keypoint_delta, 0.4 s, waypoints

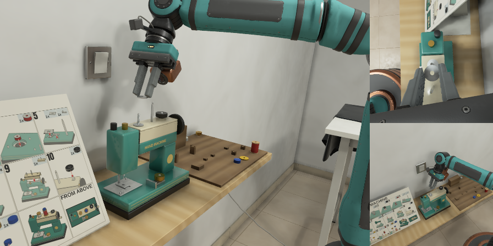R -92 133 746, -19 89 -42, -91 0 42, 23. Base. Camera 405, 2 27 96, 100 -7 0

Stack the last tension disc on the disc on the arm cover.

R494503484490499503508499494 B500500500
